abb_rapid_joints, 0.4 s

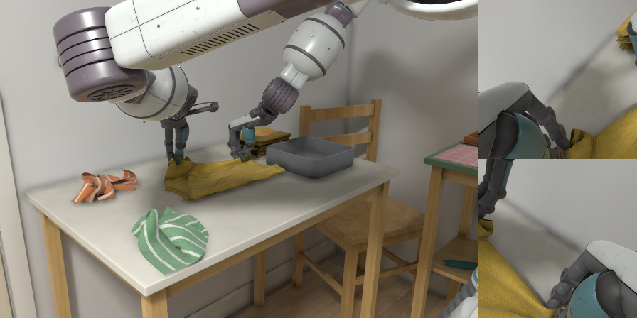R joints -66 141 35 104 19 -46 121, 711 -258 29, 10 -1 -100, 99 -13 10, 0, tips 16 55 150, 31 67 154, 5 72 155. L joints 84 25 -94 83 40 -41 48, 794 -64 54, 9 -5 -99, -85 51 -10, 0, tips 23 -56 150, 34 -70 154, 6 -65 153. Torso joints 526. Camera -117 753 439, 61 -73 -30, -77 -64 0
T_ROB_R: MoveAbsJ [-66.4,140.6,35.0,103.8,18.6,-45.9,121.5], vmax, fine, tool0;
T_ROB_R: g_MoveTo 0.0;
T_ROB_R: Set_thumb [15.9,55.2,149.7];
T_ROB_R: Set_index [31.3,66.9,153.7];
T_ROB_R: Set_middle [5.0,71.8,154.5];
T_ROB_L: MoveAbsJ [84.2,24.8,-93.9,82.9,39.8,-40.9,48.3], vmax, fine, tool0;
T_ROB_L: g_MoveTo 0.0;
T_ROB_L: Set_thumb [23.1,-56.3,150.2];
T_ROB_L: Set_index [34.3,-70.4,154.4];
T_ROB_L: Set_middle [6.5,-65.1,152.6];
Set_torso [526.3];

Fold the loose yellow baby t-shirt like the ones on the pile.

T_ROB_R: MoveAbsJ [-66.5,139.8,34.7,106.0,13.3,-49.3,124.8], vmax, fine, tool0;
T_ROB_R: Set_thumb [25.8,82.7,136.3];
T_ROB_R: Set_index [28.5,46.3,143.5];
T_ROB_R: Set_middle [6.3,58.5,148.4];
T_ROB_L: MoveAbsJ [82.0,27.5,-91.6,90.5,29.1,-46.7,59.0], vmax, fine, tool0;
T_ROB_L: Set_thumb [26.4,-83.0,136.9];
T_ROB_L: Set_index [29.1,-47.6,144.0];
T_ROB_L: Set_middle [6.8,-56.9,148.3];
